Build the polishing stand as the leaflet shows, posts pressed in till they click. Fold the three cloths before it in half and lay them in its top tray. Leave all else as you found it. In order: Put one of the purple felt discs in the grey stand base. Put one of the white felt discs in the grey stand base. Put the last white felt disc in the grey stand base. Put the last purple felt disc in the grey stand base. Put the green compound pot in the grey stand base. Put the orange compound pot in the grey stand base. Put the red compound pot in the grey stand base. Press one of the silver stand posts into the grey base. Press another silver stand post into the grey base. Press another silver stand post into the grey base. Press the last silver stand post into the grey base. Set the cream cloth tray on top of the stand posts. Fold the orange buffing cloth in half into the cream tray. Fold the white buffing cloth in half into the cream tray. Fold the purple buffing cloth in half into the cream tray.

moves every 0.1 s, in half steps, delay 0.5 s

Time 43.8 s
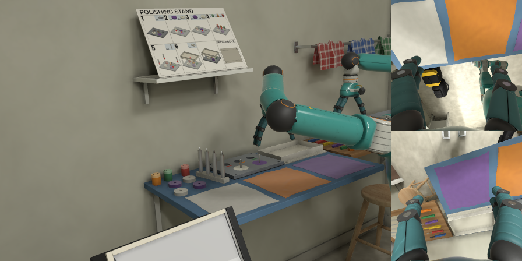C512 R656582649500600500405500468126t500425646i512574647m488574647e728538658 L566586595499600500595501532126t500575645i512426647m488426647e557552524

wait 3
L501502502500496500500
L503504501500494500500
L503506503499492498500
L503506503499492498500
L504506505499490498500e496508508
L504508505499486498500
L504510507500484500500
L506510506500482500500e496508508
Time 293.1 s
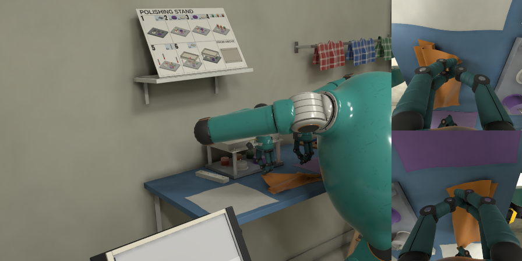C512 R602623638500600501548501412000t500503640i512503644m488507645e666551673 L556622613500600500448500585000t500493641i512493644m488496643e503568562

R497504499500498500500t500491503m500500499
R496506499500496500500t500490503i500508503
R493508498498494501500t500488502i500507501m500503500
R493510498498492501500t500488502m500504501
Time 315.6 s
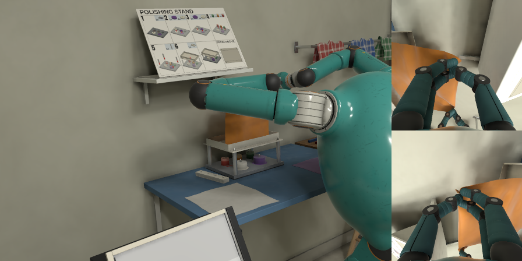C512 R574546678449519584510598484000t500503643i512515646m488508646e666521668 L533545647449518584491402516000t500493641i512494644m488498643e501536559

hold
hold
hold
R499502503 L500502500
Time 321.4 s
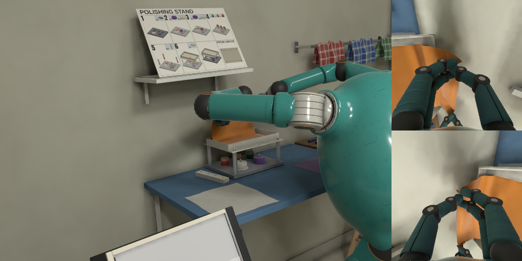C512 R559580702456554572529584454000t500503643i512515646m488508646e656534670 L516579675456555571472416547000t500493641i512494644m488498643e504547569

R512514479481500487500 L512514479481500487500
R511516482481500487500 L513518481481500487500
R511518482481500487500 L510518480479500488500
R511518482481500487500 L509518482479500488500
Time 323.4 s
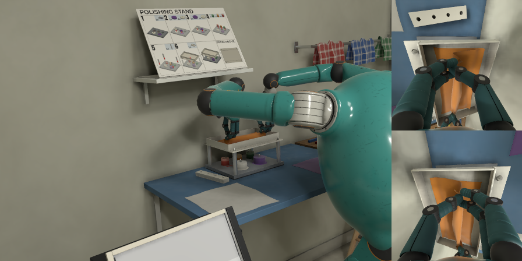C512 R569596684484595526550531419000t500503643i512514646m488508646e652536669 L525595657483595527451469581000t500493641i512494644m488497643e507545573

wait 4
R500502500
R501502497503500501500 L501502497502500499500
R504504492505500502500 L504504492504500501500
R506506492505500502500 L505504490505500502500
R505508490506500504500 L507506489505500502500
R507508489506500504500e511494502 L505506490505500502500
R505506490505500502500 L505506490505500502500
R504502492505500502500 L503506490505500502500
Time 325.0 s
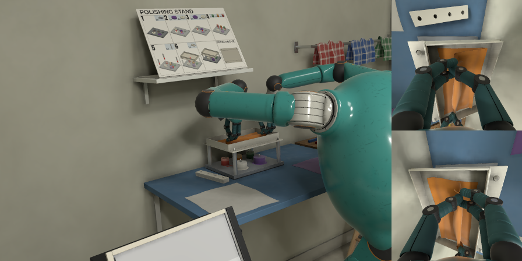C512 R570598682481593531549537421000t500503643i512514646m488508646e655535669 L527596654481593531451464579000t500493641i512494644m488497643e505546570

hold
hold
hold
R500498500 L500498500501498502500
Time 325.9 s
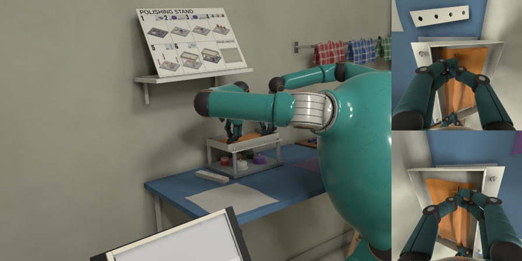C512 R570598681479592533548539422000t500504643i512512645m488508646e656535670 L527597653481592533452462579000t500493641i512494644m488497643e504545569

R502498499t500489501 L500496500501500502500t500522505i500486502m500484503
Lt500510502i500495501m500494501
Li500499500
hold
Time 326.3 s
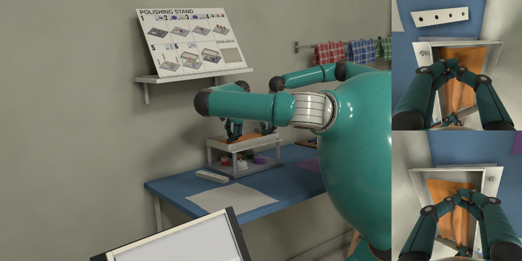C512 R571597681480592533548539421000t500494644i512512646m488509646e655534669 L527596653479592533451461578000t500497641i512495644m488497643e504544569

hold
R501496497503500501500m500501500 L501496497502500499500t500501500i500499500m500499500
R502490495t500498500i500502500m500503500 L504492494t500502500i500497500m500497500
R507484489505498502500 L507486489505500502500
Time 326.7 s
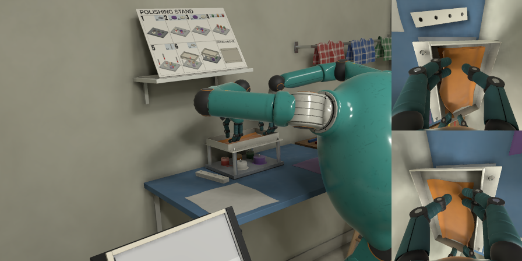C512 R571596681480592533548539421019t500481646i512518646m488517647e656534669 L527595653479592533452460578020t500519645i512482646m488482647e504544569

R509480484506498504500t500497500i500503500m500503500 L509482484507502502500t500503500i500497500m500497500
R514478478506500504500 L513478477505500502500
R516478473506500504500t500498500i500502500m500502500 L516478473505500502500t500502500
R518478473505500502500 L516478473505500502500i500499500m500499500
R517480475505500502500t500499500i500501500 L516480473503500503500t500501500i500499500m500499500
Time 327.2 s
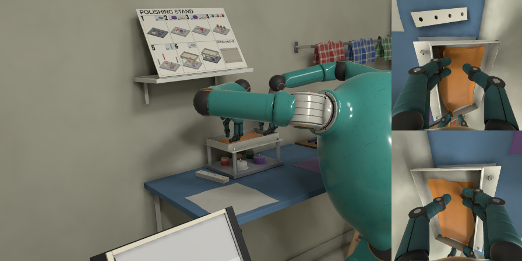C512 R571596680480592534548540422021t500480646i512519646m488519647e656534669 L528594652479592534452460578022t500520646i512481647m488481647e504544568

R513484477i500501500 L515484476
R513488481503500501500e505484496 L513488481503500501500
R508492487 L508492487
R506494492 L504494492
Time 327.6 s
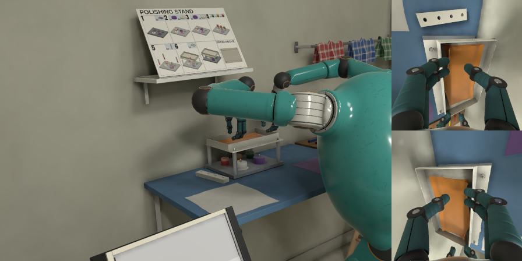C512 R574591676476589538547545424027t500477646i512521646m488522647e659531670 L530590648477589538453455576027t500523646i512478647m488478647e502542565

L503498497
hold
L500500500
hold
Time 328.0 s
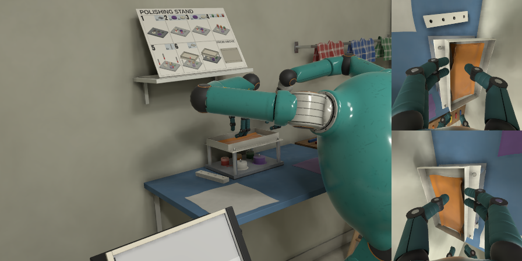C512 R577587671475588541546548425029t500477646i512522647m488522647e662528669 L534586643476588541454453575029t500524646i512477647m488478647e501540562

R499500498
R497502491 L497500491
R494502481497500499500 L494502481497500499500
R488504466494500496500 L487504467495500498500
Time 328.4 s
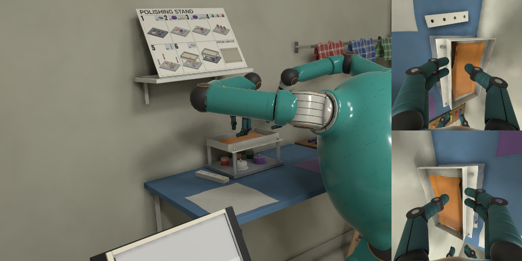C512 R578586670475588541546548425029t500477646i512523647m488522647e662527669 L534585642476588541454452575029t500524646i512477647m488478647e501539561

R484504453492500494500 L483504455492500496500
R480506441492500494500 L478504442490500495500
R477508432490500495500 L473506433489500493500
R472512429489500493500 L468510431489500493500
R467514433489500491500 L463512434489500493500
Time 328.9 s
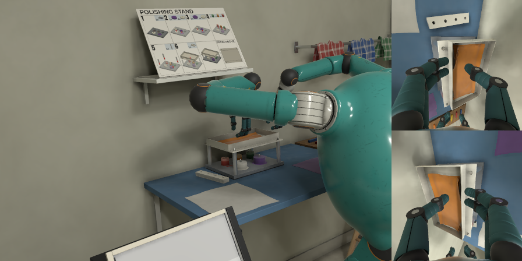C512 R577587668475588540546547425029t500477646i512523647m488522647e661527669 L534585640476588540453453575029t500524646i512477647m488478647e501539559

R462516437489500493500 L456514439487500494500e495484428
R457518443489500493500 L451518443489500493500
R451520449489500493500e438508468 L447520448490500495500
R446524453490500495500 L444522454490500495500
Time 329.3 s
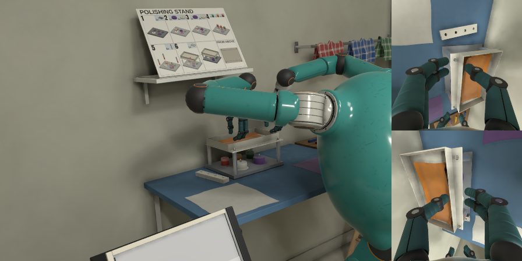C512 R573588655479592534548540422029t500477646i512523647m488522647e652527667 L529587628479592534452460578029t500524646i512477647m488477647e498538548

R445524457490500495500 L443524456489500493500
R448524459490500495500 L441524457489500493500
R445526457492500494500 L441526457492500494500
R445530457492500494500 L443530456492500494500
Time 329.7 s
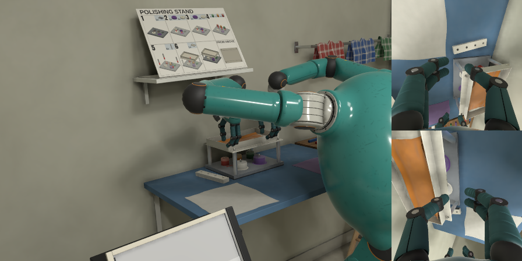C512 R564592642484595527550531419029t500477646i512523647m488522647e639529662 L520590614484595527450468581029t500524646i512477647m488477647e496535533

R449536462490500495500 L445536462490500495500
R450544466490500495500 L446544466490500495500
R452552472490500495500 L452552472490500495500
R456556477490500495500 L456558475490500495500
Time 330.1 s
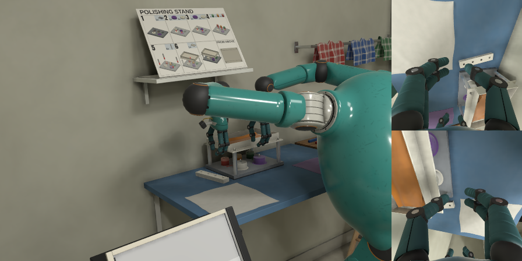C512 R553597632488597519551523417029t500477646i512523647m488522647e626533654 L508595604488597519449477583029t500524646i512477647m488477647e497535521

R462560481490500495500 L460562482490500495500
R465560484492500496500 L466560486492500494500
R470554487493500498500 L473552488492500496500
R478542491495500498500 L477542489493500498500
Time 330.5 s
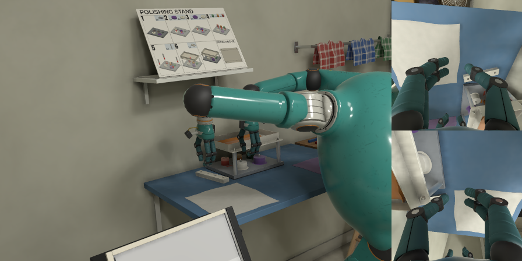C512 R542605624493599512552514416029t500477646i512523647m488522647e614540644 L496603596492599513449485584029t500524646i512477647m488477647e498535515

R485528494 L485528494
R490518495497500499500 L490518497497500499500
L496508499
hold
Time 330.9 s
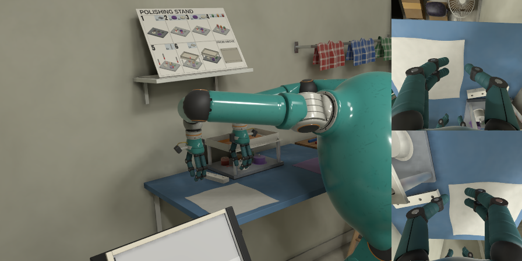C512 R533617619498600505552505415029t500477646i512523647m488522647e606551634 L488616591497600505448494585029t500524646i512477647m488477647e497539517

hold
hold
R499504503 L501504502e500496500
R497508503 L501508502e499498504
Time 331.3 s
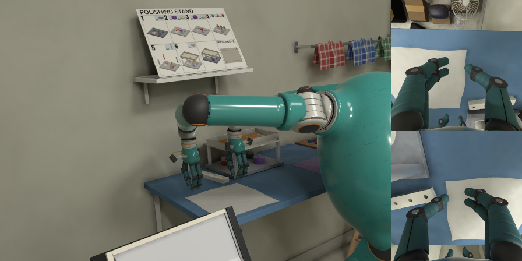C512 R529624618499600501552502415029t500477646i512523647m488522647e603556626 L484622589499600502448498585029t500524646i512477647m488477647e496543519

R496514506e497502492 L499514504500498500500e499502509
R496518508e497504491 L500518506
R496522508 L501524508
R496528506 L500528506
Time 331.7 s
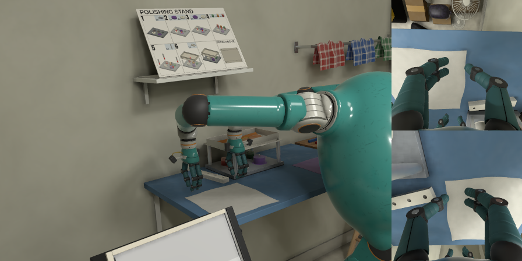C512 R529624618499600502552502415029t500477646i512523647m488522647e603556626 L484623589499600502448498585029t500524646i512477647m488477647e496542519

R497526503 L501526504
R498518501 L500518500
R500512500 L500512500
R500508500 L500508500
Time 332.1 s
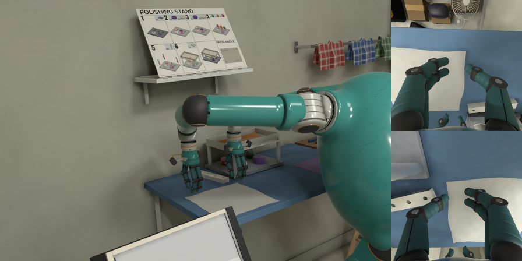C512 R529627619499600502552502415029t500477646i512523647m488522647e602557625 L484625591499600502447498585029t500524646i512477647m488477647e496543520

hold
R500502500 L500502500
hold
hold
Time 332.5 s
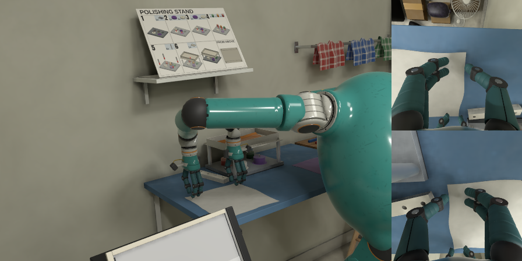C512 R528632620499600502552502415029t500477646i512523647m488522647e602560623 L484630591499600502447498585029t500524646i512477647m488477647e495545522

hold
R500502500 L500502500
R500504500 L500504500
R499506498 L500506500
R500508500 L500508500
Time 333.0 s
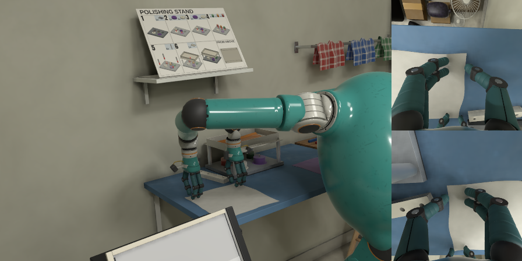C512 R528633620499600502552502415029t500477646i512523647m488522647e602561622 L484632591499600502447498585029t500524646i512477647m488477647e495546523

Rm500501500 L500508500
R498506501 L498508501
Ri500501501m500502500 Lm500499500
Rt500505500i500497501m500497501 L498506501t500495500i500504500m500504500
Rt500506500i500496501m500496501
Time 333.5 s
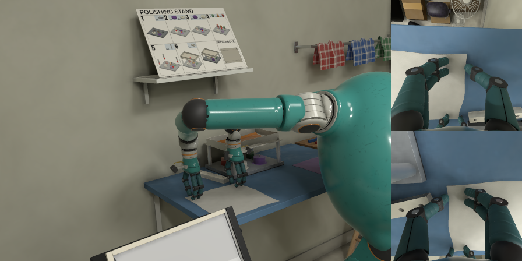C512 R528634620499600502552502415029t500477646i512522646m488522647e602561622 L484632591499600502447498585029t500524646i512477647m488477647e495546523

Rt500506500 Lt500495500m500505500
Rt500506500i500495500m500495500 Lt500495500i500504500m500505500
R497506503t500506500i500495500m500494500 L497504503t500495500i500504500m500505500
Rt500506500i500495500 Lt500495500i500505500m500501500
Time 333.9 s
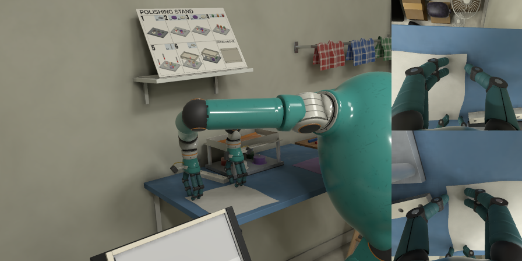C512 R528634619499600501552501415028t500477646i512522646m488522646e602562622 L484633591499600501447498585029t500524646i512478646m488478646e495547523

Rt500506500i500494500m500494500 L497506503t500495500
R496506506t500506499m500499499 Lt500495500i500505500
Rt500506499i500499499m500499499 Lt500495500i500505500
R496506506t500506500 L497504503t500495500i500501500
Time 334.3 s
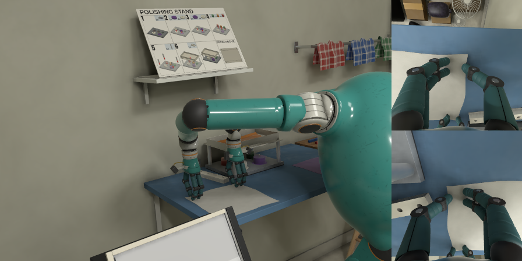C512 R529634619500600501553501415018t500484646i512519647m488519647e602562622 L484633591499600501447498585021t500517646i512480646m488480647e495547523

Rt500505500 Lt500495500
Rt500505500i500499500 Lt500495500
R499504503501500502500t500502498i500497499m500498499 L498506501t500494500
Rt500505497i500493498m500494498 Lt500499499m500501499
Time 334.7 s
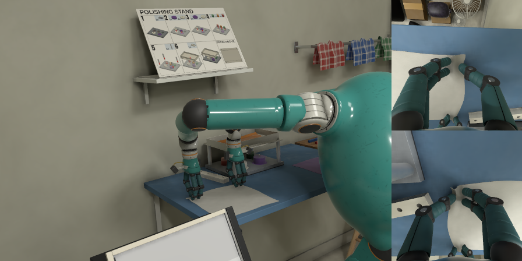C512 R529633619500600501553501415009t500491646i512518648m488516647e602561622 L484633591499600501447498585014t500511646i512482647m488479647e495547523

R499506503t500508495i500490497m500492497 Lt500496498i500506499m500505499
Rt500508496m500493498 Lt500493496i500509498m500508498
Lt500491496i500510498m500509498
R499506503 Li500509497m500506498
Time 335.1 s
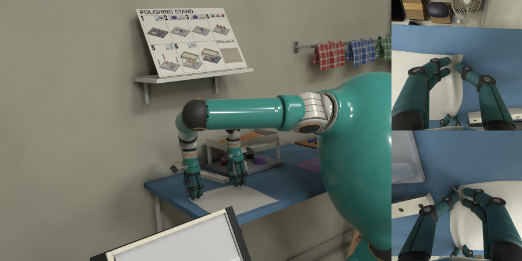C512 R528633619499600501552502415005t500496646i512520647m488516647e602561622 L484633591499600501447498585009t500506646i512480647m488480647e495546523

hold
R500506500 Li500507498m500504499
hold
L499506503
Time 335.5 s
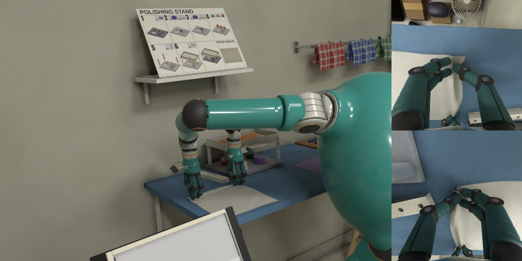C512 R528634619499600501552502415000t500500643i512515645m488511645e602561623 L484633591499600501447498585000t500500643i512483646m488485646e495546523

Rt500505498
R500508500
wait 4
R500506500
hold
hold
R500502500 L498502501
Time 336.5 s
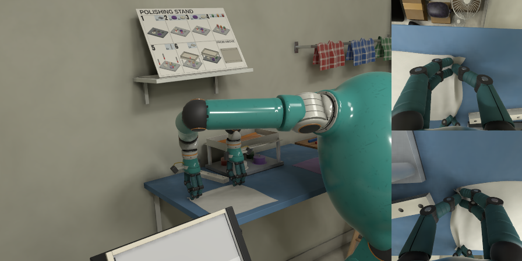C512 R528634619499600501552502415000t500500643i512514645m488511645e602562622 L484633591499600501447498585000t500499643i512485646m488486645e495547523

R500498500 L498496501
R501490497 L500488500
R503482497 L501478497
R502474495 L502472495t500495498i500504499m500505499
R504470492502500499500i500495499 L504470492502500499500i500503499
R505470490 L505470490
R507470489m500498500 L507470489i500503499
R508470487500500500500t500505498 L509470489t500495498i500503499m500506498
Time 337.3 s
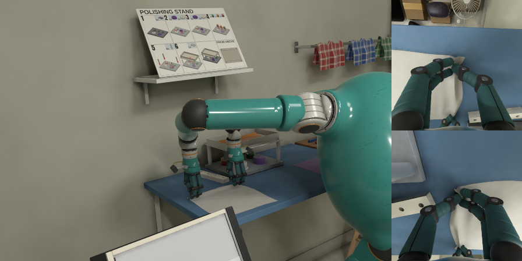C512 R528633619499600501552502415000t500500643i512514645m488511645e602561623 L484632591499600502447498585000t500499643i512488645m488486646e495546522

R510472486503500501500m500497499 L508470487503500501500
R508474487i500494498 L508472487i500503499
R508474487t500505497 L508474487
R506478487500500500500 L507478489i500504499
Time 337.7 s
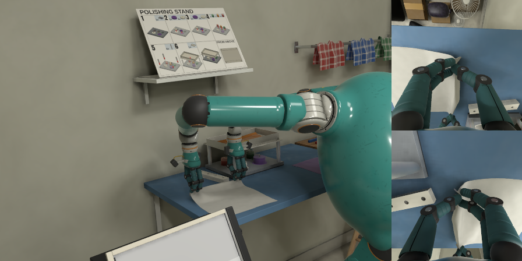C512 R529627618499600502553503415000t500501643i512514646m488509645e603557625 L485625590499600503447497585000t500497643i512490645m488486646e496543519

R506482492 L506482492500500500500
R504488494 L504488494
R503492497 L501494496
L499498498
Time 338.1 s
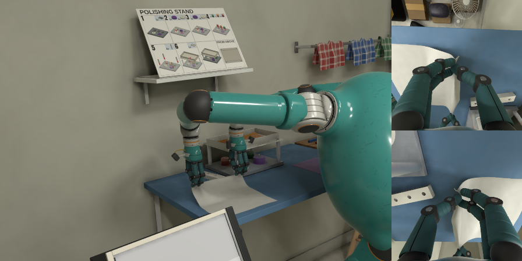C512 R531620614498600504552504415000t500501643i512514646m488508645e604552629 L487618587498600504447496585000t500497643i512490645m488486646e498538514

hold
L500500500
hold
hold
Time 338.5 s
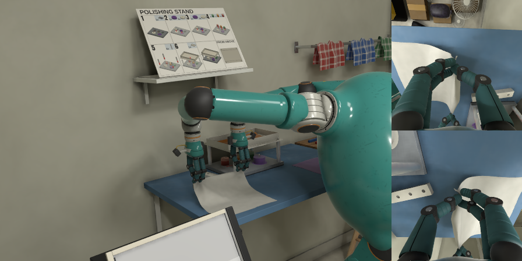C512 R532616613498600504552505415000t500501643i512515646m488508644e604551630 L488615585498600504447495585000t500497643i512490645m488486646e498536512

hold
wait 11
Rt500505498
hold
hold
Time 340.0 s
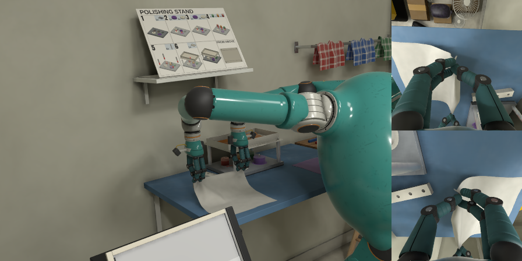C512 R532616613498600504552504415000t500502643i512515646m488508644e604551630 L488614585498600504447496585000t500497643i512490645m488486646e498536512

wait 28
R501494497503500501500e500486500 L503492497503500501500
R504484492 L504484494
R508472487505500502500 L507474489505500502500
R510464486506500504500 L512464485506500504500
R513452483508500504500 L515452482508500506500
R516448480508500504500 L516446480508502504500
R516444478508500506500 L516444478508502504500
R516444478508500506500 L516442480508500506500
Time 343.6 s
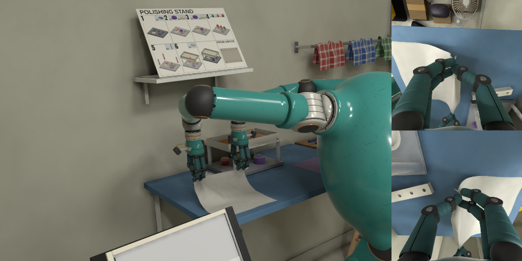C512 R532614612497600505552506415000t500502643i512515646m488508644e605548630 L488613584497600505447494585000t500497643i512490645m488486646e499535510

R516444484508500506500 L518442483508500506500
R517444488508500506500e509454501 L520444489510500505500
R520442495510500505500 L520444495510500505500
R522442501513500506500 L521442499513500506500
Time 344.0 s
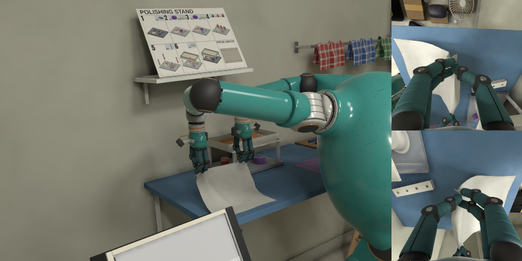C512 R535604608493599511552513416000t500502643i512515646m488508644e606540633 L492602580494599511449487585000t500497643i512490645m488486646e504528501

R523444505513500508500 L523442505513500508500
R522446509513500508500 L522444509513500508500e514498480
R523446513513500508500 L524446515513500508500
R525448517513500508500 L527448516513500508500
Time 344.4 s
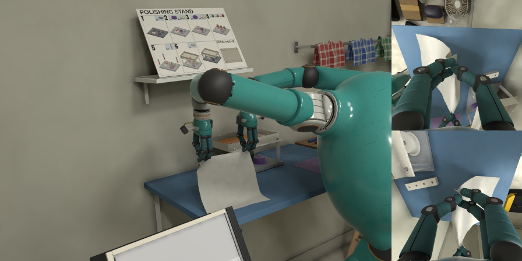C512 R538593604489598517551520416000t500502643i512515646m488508644e608533633 L495591577490598517449480584000t500497643i512490645m488487646e509524494

R529452522513500508500 L530452521513500508500
R534456526513500506500e533460516 L534456526513500506500
R538464531513500506500 L538464531513500506500m500506498
R539470535513500506500 L539470535511500507500
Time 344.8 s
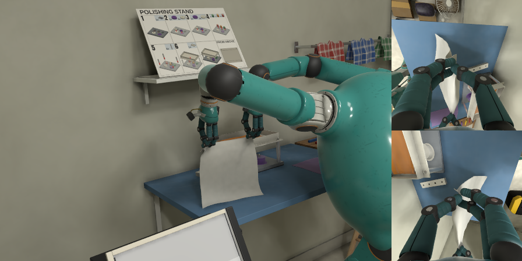C512 R543580606484595526550531419000t500502643i512515646m488508644e612524635 L500579578484595527451469581000t500497643i512490645m488487646e513521489

R540474537510500505500 L540474537508500506500
R541476539508500506500 L543478538510500505500t500495497
R541480539510500505500 L543480540510500505500
R543480540510500505500 L545478540510500505500
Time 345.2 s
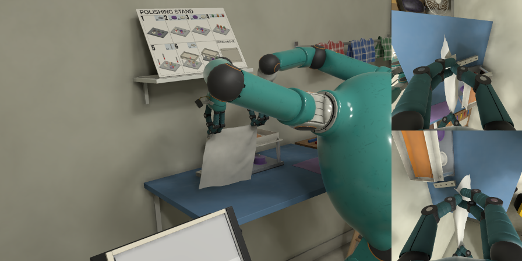C512 R549570610478591535548542423000t500502643i512515646m488508644e618515638 L506568583478591536453458577000t500497643i512490645m488487646e514521488

R543480540510502505500 L543478538510502505500
R541478541510502505500 L543480538509502508500e473504570
R541478539510500505500 L543480540509500508500
R541480539508500506500 L543480538510500505500
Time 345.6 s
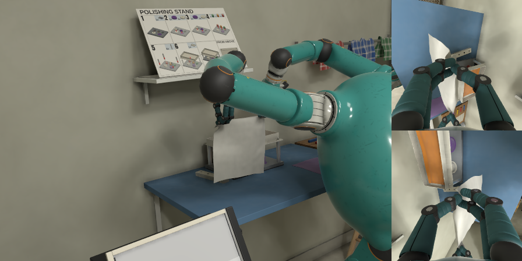C512 R558564618473587542546550426000t500502643i512515646m488508644e627511645 L515562591474586543455450574000t500497643i512490645m488487646e509523496

R527490525505500502500 L527490525505500502500t500499498
R509494508
hold
Lt500499499i500503499
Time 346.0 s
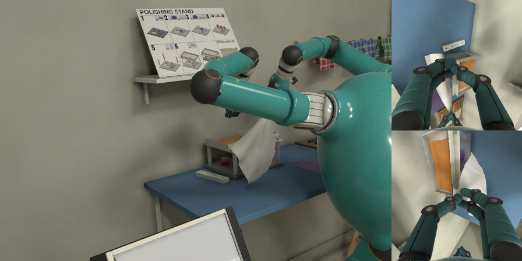C512 R567559627470582549543557430000t500502643i512515646m488508644e637508650 L524558599470582549458443570000t500496643i512490645m488489645e502525509

L500500500t500504502i500498501m500498501
hold
hold
Lm500499500
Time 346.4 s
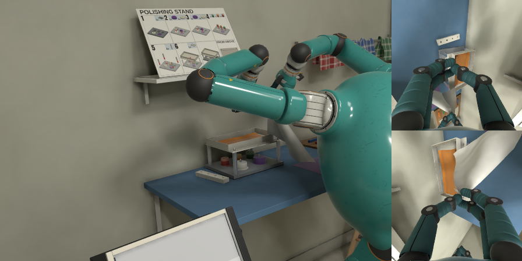C512 R573556632468579552542561433000t500502643i512515646m488508644e644506654 L530555605468579553459438567000t500497642i512491645m488490645e499525521

Lt500498499i500501499m500501499
Lt500495497i500504498m500504498
Lt500494497i500505498m500504498
Li500504499
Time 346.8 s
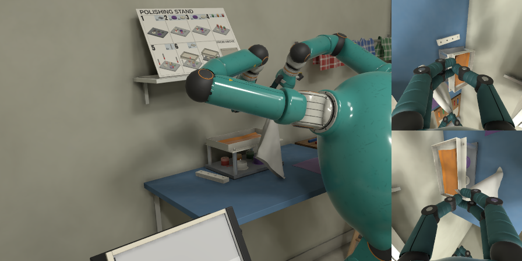C512 R573556632468579552542561433000t500502643i512515646m488508644e643506654 L530555605468579553459439567000t500500643i512490645m488489646e499525521

Lt500501500i500500501m500500501
Lt500503501i500498501m500498501
hold
Lt500500501i500500499m500499500
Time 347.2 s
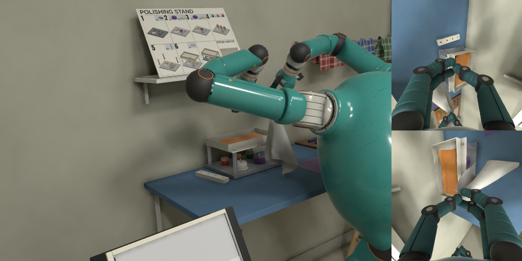C512 R572556632468579552542561433000t500502643i512515646m488508644e643506654 L530555605468579553459439567000t500500643i512490645m488489645e499525521

Lt500496498i500503499m500503499
Lt500494497i500505498m500505498
hold
Lt500497498i500503499m500503499
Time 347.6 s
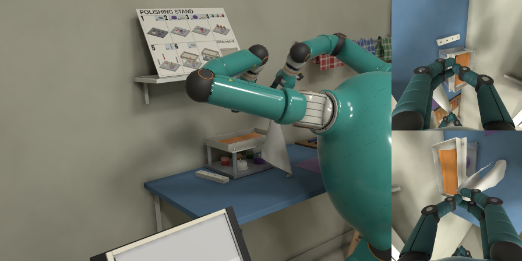C512 R572556632468579552542561433000t500502643i512515646m488508644e643506654 L530555605468579553459439567000t500501643i512490646m488489645e499525521

Lt500503501i500498501m500497501
hold
Lt500502501m500498501
Lt500498499i500501499m500501499
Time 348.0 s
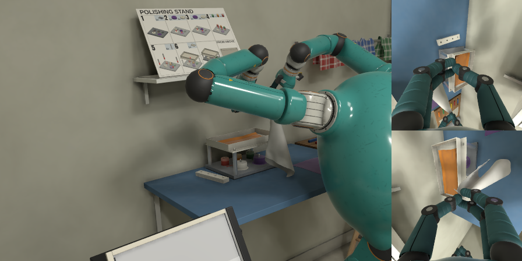C512 R572556632468579552542561433000t500502643i512515646m488508644e643506654 L530555605468579553459439567000t500500643i512490645m488490645e499525521

Lt500494497i500504498m500505498
hold
hold
Lt500501501i500499501m500499501
